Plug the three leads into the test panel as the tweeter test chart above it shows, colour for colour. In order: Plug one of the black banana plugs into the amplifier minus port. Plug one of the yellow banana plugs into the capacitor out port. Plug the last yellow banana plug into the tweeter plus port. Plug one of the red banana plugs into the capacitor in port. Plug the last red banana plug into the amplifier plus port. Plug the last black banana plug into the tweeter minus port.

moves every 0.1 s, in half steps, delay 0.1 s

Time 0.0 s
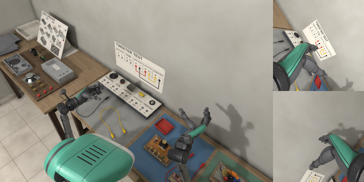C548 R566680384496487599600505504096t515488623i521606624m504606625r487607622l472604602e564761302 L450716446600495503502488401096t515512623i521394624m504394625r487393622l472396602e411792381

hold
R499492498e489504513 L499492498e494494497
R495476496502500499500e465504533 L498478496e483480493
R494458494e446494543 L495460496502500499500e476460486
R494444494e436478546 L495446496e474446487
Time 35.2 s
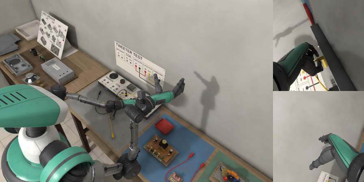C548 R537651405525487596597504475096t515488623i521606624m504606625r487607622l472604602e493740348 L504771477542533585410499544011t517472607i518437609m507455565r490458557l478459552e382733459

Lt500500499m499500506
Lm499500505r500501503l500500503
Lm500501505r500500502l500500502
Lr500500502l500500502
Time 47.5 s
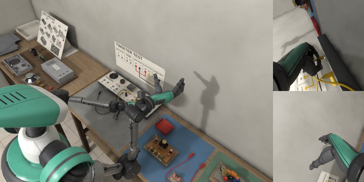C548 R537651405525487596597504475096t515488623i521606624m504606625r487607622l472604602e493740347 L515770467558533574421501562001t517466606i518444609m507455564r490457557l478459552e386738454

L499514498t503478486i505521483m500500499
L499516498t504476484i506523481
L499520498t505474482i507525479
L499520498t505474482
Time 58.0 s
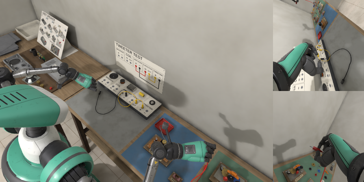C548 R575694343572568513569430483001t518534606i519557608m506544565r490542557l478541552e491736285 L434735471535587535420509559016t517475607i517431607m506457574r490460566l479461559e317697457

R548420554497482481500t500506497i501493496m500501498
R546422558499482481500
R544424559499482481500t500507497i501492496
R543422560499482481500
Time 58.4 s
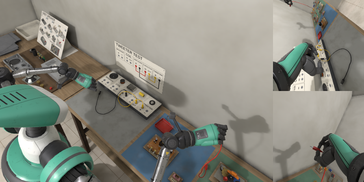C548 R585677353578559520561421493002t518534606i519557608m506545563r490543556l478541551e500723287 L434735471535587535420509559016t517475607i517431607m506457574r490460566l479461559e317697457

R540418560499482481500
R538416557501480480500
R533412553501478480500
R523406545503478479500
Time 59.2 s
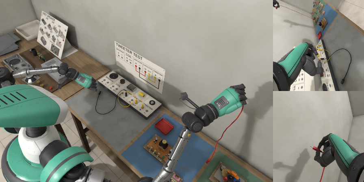C548 R597637372582535545537407506002t518534606i519556608m506545563r490543556l478541551e511708307 L434735471535587535420509559016t517475607i517431607m506457574r490460566l479461559e317697457

R487424509506480484500
R489442505504486488500
R492458503503490491500
R496478501502494496500t500506497i501493496r500500499
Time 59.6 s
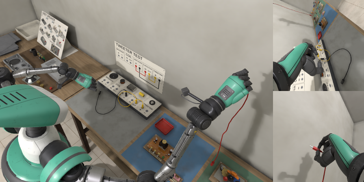C548 R595622374579526556526404507002t518534606i519556608m506545563r490543556l478541551e512701310 L434735471535587535420509559016t517475607i517431607m506457574r490460566l479461559e317697457

Rt500503498i501495497
Ri501496498m500499501r500499501l501500501
R500500500m500499502
Rt499503499m500499503r500499502l501500502
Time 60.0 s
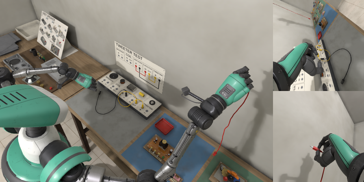C548 R594620374578524558525403507001t518534606i519556608m506545563r490543556l478541551e512699310 L434735471535587535420509559016t517475607i517431607m506457574r490460566l479461559e317697457

hold
hold
hold
hold
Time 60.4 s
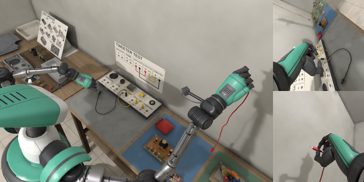C548 R594620374578524558525403507001t518534607i519556608m506544566r490542558l478541553e512699310 L434735471535587535420509559016t517475607i517431607m506457574r490460566l479461559e317697457

hold
hold
hold
hold
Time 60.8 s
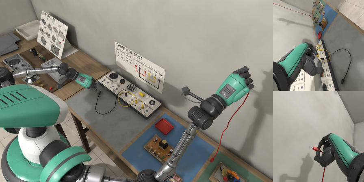C548 R594620374578524558525403507001t518534607i519556608m506544566r490542558l478541553e512699310 L434735471535587535420509559016t517475607i517431607m506457574r490460566l479461559e317697457

hold
hold
hold
hold
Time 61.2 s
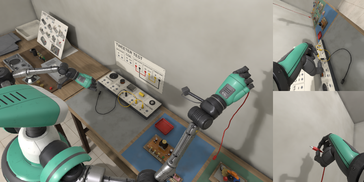C548 R594620374578524558525403507001t518534607i519556608m506544566r490542558l478541553e512699310 L434735471535587535420509559016t517475607i517431607m506457574r490460566l479461559e317697457

hold
hold
hold
hold
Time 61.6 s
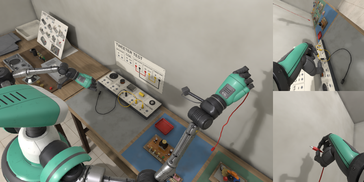C548 R594620374578524558525403507001t518534607i519556608m506544566r490542558l478541553e512699310 L434735471535587535420509559016t517475607i517431607m506457574r490460566l479461559e317697457

hold
hold
hold
hold
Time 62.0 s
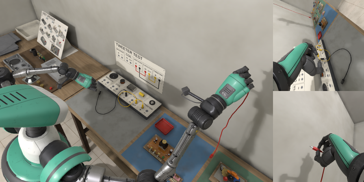C548 R594620374578524558525403507001t518534607i519556608m506544566r490542558l478541553e512699310 L434735471535587535420509559016t517475607i517431607m506457574r490460566l479461559e317697457

hold
hold
hold
hold
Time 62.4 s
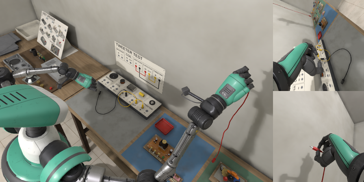C548 R594620374578524558525403507001t518534607i519556608m506544566r490542558l478541553e512699310 L434735471535587535420509559016t517475607i517431607m506457574r490460566l479461559e317697457

hold
hold
hold
hold
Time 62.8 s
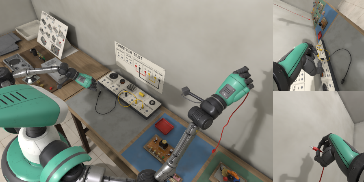C548 R594620374578524558525403507001t518534607i519556608m506544566r490542558l478541553e512699310 L434735471535587535420509559016t517475607i517431607m506457574r490460566l479461559e317697457

hold
hold
hold
hold
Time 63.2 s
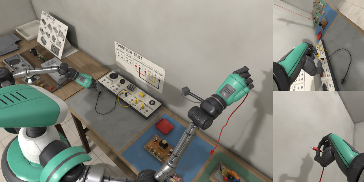C548 R594620374578524558525403507001t518534607i519556608m506544566r490542558l478541553e512699310 L434735471535587535420509559016t517475607i517431607m506457574r490460566l479461559e317697457

hold
Rt501503499i500496498r500500501
hold
hold
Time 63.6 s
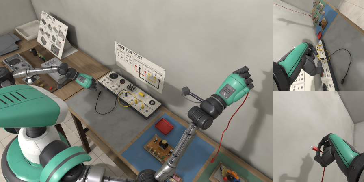C548 R594620374578524558525403507001t518534607i519556608m506544566r490542558l478541553e512699310 L434735471535587535420509559016t517475607i517431607m506457574r490460566l479461559e317697457

hold
hold
hold
hold
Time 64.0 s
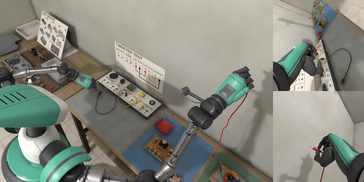C548 R594620374578524558525403507001t518534607i519556608m506544566r490542559l478541553e512699310 L434735471535587535420509559016t517475607i517431607m506457574r490460566l479461559e317697457

hold
hold
hold
hold
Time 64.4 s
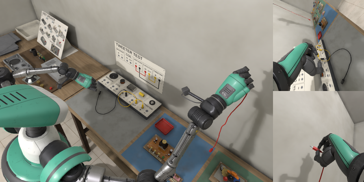C548 R594620374578524558525403507001t518534607i519556608m506544566r490542559l478541553e512699310 L434735471535587535420509559016t517475607i517431607m506457574r490460566l479461559e317697457

hold
hold
hold
hold
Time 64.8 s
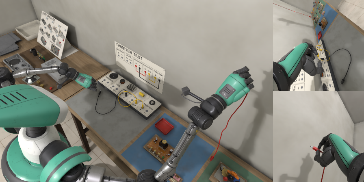C548 R594620374578524558525403507001t518534607i519556608m506544566r490542559l478541553e512699310 L434735471535587535420509559016t517475607i517431607m506457574r490460566l479461559e317697457

hold
hold
hold
hold
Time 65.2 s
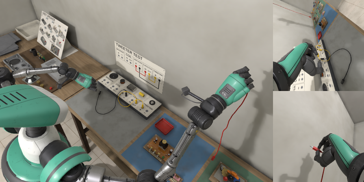C548 R594620374578524558525403507001t518534607i519556608m506544566r490542559l478541553e512699310 L434735471535587535420509559016t517475607i517431607m506457574r490460566l479461559e317697457

hold
hold
hold
hold
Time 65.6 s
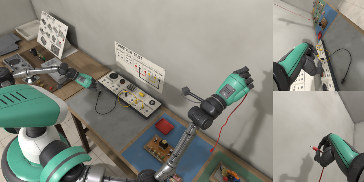C548 R594620374578524558525403507001t518534607i519556608m506544566r490542559l478541553e512699310 L434735471535587535420509559016t517475607i517431607m506457574r490460566l479461559e317697457

hold
hold
Rt500504498l500499500
hold
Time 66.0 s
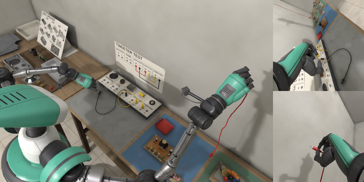C548 R594620374578524558525403507001t518534607i519556608m506544566r490542559l478541553e512699310 L434735471535587535420509559016t517475607i517431607m506457574r490460566l479461559e317697457

hold
hold
hold
hold
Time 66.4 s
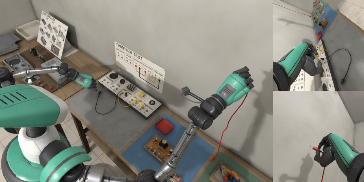C548 R594620374578524558525403507001t518534607i518556608m506544566r490542559l478540553e512699310 L434735471535587535420509559016t517475607i517431607m506457574r490460566l479461559e317697457

hold
hold
hold
hold
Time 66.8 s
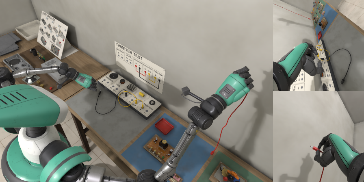C548 R594620374578524558525403507001t518534607i518556608m506544566r490542559l478540553e512699310 L434735471535587535420509559016t517475607i517431607m506457574r490460566l479461559e317697457

hold
hold
hold
hold
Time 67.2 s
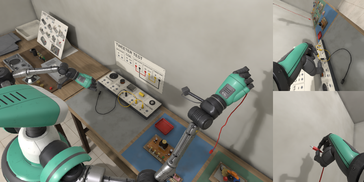C548 R594620374578524558525403507001t518534607i518556608m506544566r490542559l478540553e512699310 L434735471535587535420509559016t517475607i517431607m506457574r490460566l479461559e317697457

hold
hold
hold
hold
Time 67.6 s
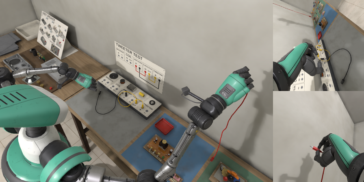C548 R594620374578524558525403507001t518534607i518556608m506544566r490542559l478540553e512699310 L434735471535587535420509559016t517475607i517431607m506457574r490460566l479461559e317697457

Rt499503498
hold
hold
hold
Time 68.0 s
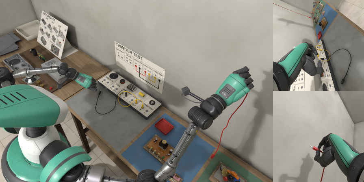C548 R594620374578524558525403507001t518534606i518556608m506544566r490542559l478540553e512699310 L434735471535587535420509559016t517475607i517431607m506457574r490460566l479461559e317697457

hold
hold
hold
hold
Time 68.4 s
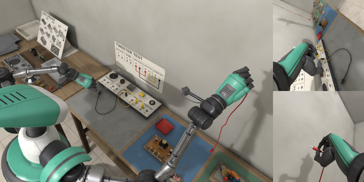C548 R594620374578524558525403507001t518534606i518556608m506544566r490542559l478540553e512699310 L434735471535587535420509559016t517475607i517431607m506457574r490460566l479461559e317697457

hold
hold
hold
hold
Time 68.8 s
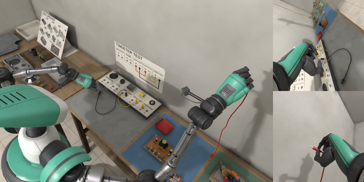C548 R594620374578524558525403507001t518534606i518556608m506544566r490542559l478540553e512699310 L434735471535587535420509559016t517475607i517431607m506457574r490460566l479461559e317697457

hold
hold
hold
hold
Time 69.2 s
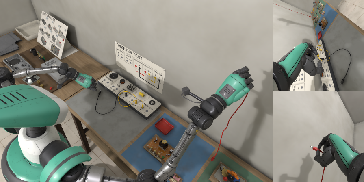C548 R594620374578524558525403507001t518534606i518556608m506544566r490542559l478540553e512699310 L434735471535587535420509559016t517475607i517431607m506457574r490460566l479461559e317697457

hold
hold
hold
hold
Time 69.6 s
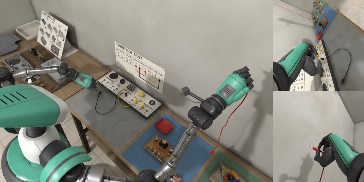C548 R594620374578524558525403507001t518534606i518556608m506544566r490542559l478540553e512699310 L434735471535587535420509559016t517475607i517431607m506457574r490460566l479461559e317697457

hold
hold
hold
hold
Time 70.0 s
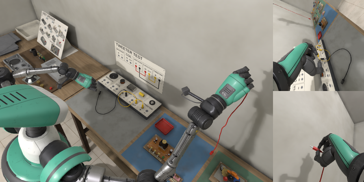C548 R594620374578524558525403507001t518534606i518556608m506544566r490542559l478540553e512699310 L434735471535587535420509559016t517475607i517431607m506457574r490460566l479461559e317697457

hold
hold
hold
hold
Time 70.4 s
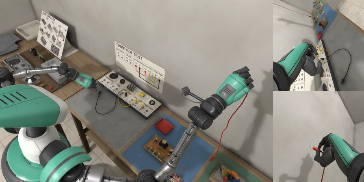C548 R594620374578524558525403507001t518534606i518556608m506544566r490542559l478540553e512699310 L434735471535587535420509559016t517475607i517431607m506457574r490460566l479461559e317697457

hold
hold
hold
hold
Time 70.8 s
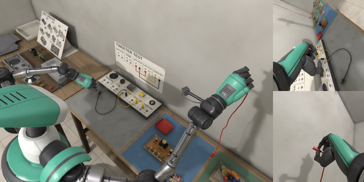C548 R594620374578524558525403507001t518534606i518556608m506544566r490542559l478540553e512699310 L434735471535587535420509559016t517475607i517431607m506457574r490460566l479461559e317697457

hold
hold
hold
hold
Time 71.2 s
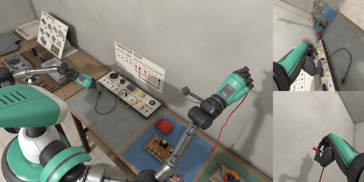C548 R594620374578524558525403507001t518534606i518556608m506544566r490542559l478540553e512699310 L434735471535587535420509559016t517475607i517431607m506457574r490460566l479461559e317697457

hold
hold
hold
hold
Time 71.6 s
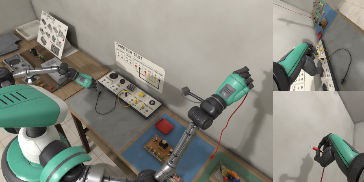C548 R594620374578524558525403507001t518534606i518556608m506544566r490542559l478540553e512699310 L434735471535587535420509559016t517475607i517431607m506457574r490460566l479461559e317697457

hold
hold
hold
hold
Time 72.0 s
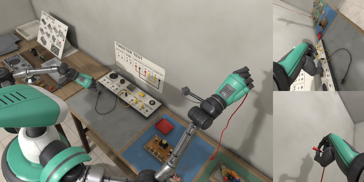C548 R594620374578524558525403507001t518534606i518556608m506544566r490542559l478540553e512699310 L434735471535587535420509559016t517475607i517431607m506457574r490460566l479461559e317697457

hold
hold
hold
hold
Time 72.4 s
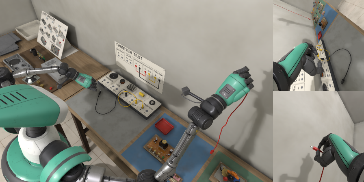C548 R594620374578524558525403507001t518534606i518556608m506544566r490542559l478540553e512699310 L434735471535587535420509559016t517475607i517431607m506457574r490460566l479461559e317697457

hold
R490500499497498499500
R481500501494496502500
R468498499492494503500
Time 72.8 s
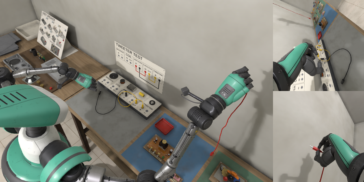C548 R593620374578525558525404508001t518534606i518556608m506544566r490542559l478540553e512699310 L434735471535587535420509559016t517475607i517431607m506457574r490460566l479461559e317697457

R460496498492490506500
R447496497487488506500
R438496498484486508500t498503498i501495497e492482462
R427496496481484508500t498504498r500500499l501501500e492482467
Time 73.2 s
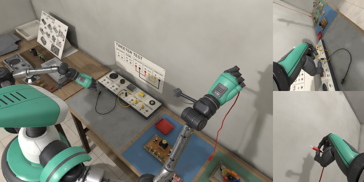C548 R584620374573532561528405517001t518534606i518556608m506544566r490542559l478540553e511698306 L434735471535587535420509559016t517475607i517431607m506457574r490460566l479461559e317697457

R417498495479482509500t499505498i502494496m500500499r500501498l501501499e492484469
R405502498478478507500i502493496m500501498
R397506501477476508500t500506497i501492495r500501498l500501498
R395510501476476507500t500507496
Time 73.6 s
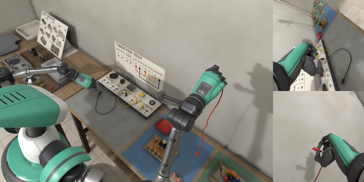C548 R566621374563545564529411534001t517534607i520556608m506545564r490543557l479541552e510695299 L434735471535587535420509559016t517475607i517431607m506457574r490460566l479461559e317697457

R393514502476478504500i501492495m500500499
R395522505478480503500
R397528508479480502500t500507497
R400534512481480501500
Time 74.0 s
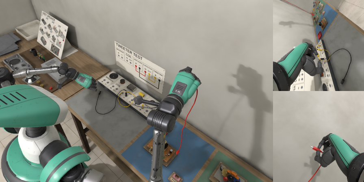C548 R547625375553555564526417550001t517534606i519556608m506545563r490543556l478542551e508694294 L434735471535587535420509559016t517475607i517431607m506457574r490460566l479461559e317697457

R402540515481480501500
R405544520481480501500
R407548523481480501500
R411554528483482499500e494502487
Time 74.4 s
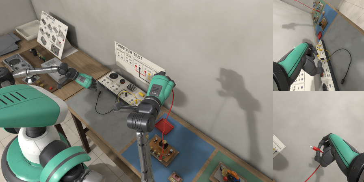C548 R525634378544564562517426565001t517534607i519556608m506545563r490543556l478542551e506694290 L434735471535587535420509559016t517475607i517431607m506457574r490460566l479461559e317697457

R414556533484484498500e496502491
R420558542486486497500
R424560548488486496500
R430560557488488493500
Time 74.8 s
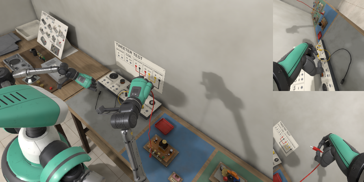C548 R507646385539570560508433574001t517534607i519556608m506545563r490543556l478542551e506695289 L434735471535587535420509559016t517475607i517431607m506457574r490460566l479461559e317698457

R436562562490490492500
R443564569493492493500t500506497i501493496
R448564573493492493500t500504498i501495497
R455566576492492491500t500503499i501496498m500500501l500499501
